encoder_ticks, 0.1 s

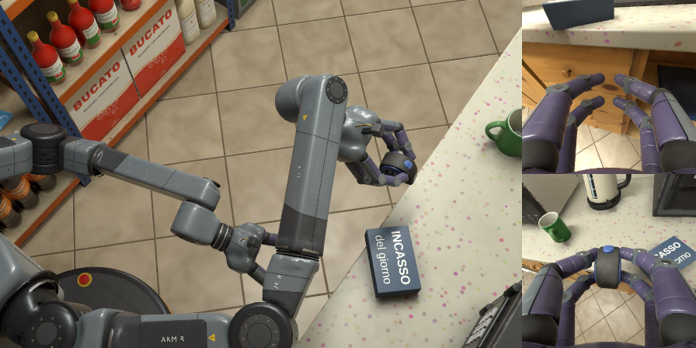R joints 102 60 -87 85 -138 103 3, 720 -521 545, 27 -73 -62, -96 -24 -14, 25, tips 22 -21 174, 22 23 175, -22 23 175, -22 -22 174. L joints 50 -1 -74 85 -140 32 -87, 474 -456 330, 28 -88 -37, -96 -27 -9, 14, tips 22 17 176, 22 -16 176, -22 -16 176, -22 16 176. Torso joints 508. Camera 134 -657 1694, 32 28 -91, 60 -80 -3
3209,2726,1060,3014,478,3219,2083,25,22,-21,174,22,23,175,-22,23,175,-22,-22,174,2613,2041,1201,3021,450,2407,1063,14,22,17,176,22,-16,176,-22,-16,176,-22,16,176,508

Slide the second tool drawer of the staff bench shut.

3213,2802,1070,3073,503,3223,2062,11,22,8,160,22,-23,148,-22,-20,150,-22,19,154,2613,2041,1202,3022,448,2407,1064,14,22,16,176,22,-16,176,-22,-17,176,-22,17,176,508
